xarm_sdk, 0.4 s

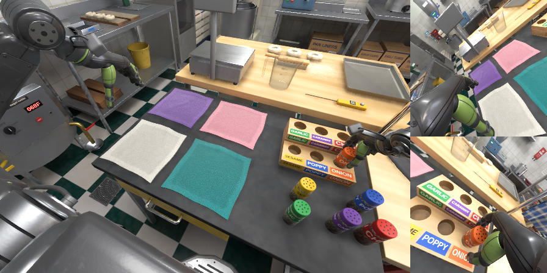R 603 -261 937, 0 0 -100, 100 -1 0, 67, tips 15 8 125, 23 88 125, 6 91 125, -10 40 66, -21 39 59. L 378 415 1128, 0 0 -100, -100 0 0, 96, tips 15 12 123, 21 -106 124, 4 -106 125, -13 -107 122, -28 -104 102. Base. Head 25 48. Camera 90 34 1411, 61 28 -74, 42 -91 0
right.set_servo_cartesian([602.6, -260.8, 936.8, 179.9, 0.0, 89.1])
right.set_gripper_position(590)
right.move_thumb(15.2, 8.0, 124.6)
right.move_index(23.2, 88.3, 125.1)
right.move_middle(6.4, 91.0, 125.0)
right.move_ring(-9.9, 40.5, 65.5)
right.move_little(-21.0, 38.5, 58.8)
left.set_servo_cartesian([377.9, 415.5, 1128.3, 180.0, -0.1, -90.0])
left.set_gripper_position(850)
left.move_thumb(15.0, 12.0, 123.1)
left.move_index(21.1, -105.6, 124.2)
left.move_middle(4.0, -106.2, 125.3)
left.move_ring(-12.6, -106.9, 121.5)
left.move_little(-28.2, -104.4, 102.2)
base.move(0.0, 0.0, 0.0)
head.move(25.0, 48.0)

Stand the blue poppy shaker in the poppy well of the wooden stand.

right.set_servo_cartesian([598.7, -263.2, 988.2, 179.9, 0.0, 89.1])
right.set_gripper_position(584)
right.move_thumb(15.3, 7.3, 124.5)
right.move_index(23.9, 86.9, 125.3)
right.move_middle(6.7, 87.4, 125.3)
right.move_ring(-9.9, 40.5, 65.8)
right.move_little(-21.0, 38.6, 59.6)
left.set_servo_cartesian([380.3, 415.7, 1127.6, 179.9, -0.1, -90.0])
base.move(0.5, 0.0, 0.0)
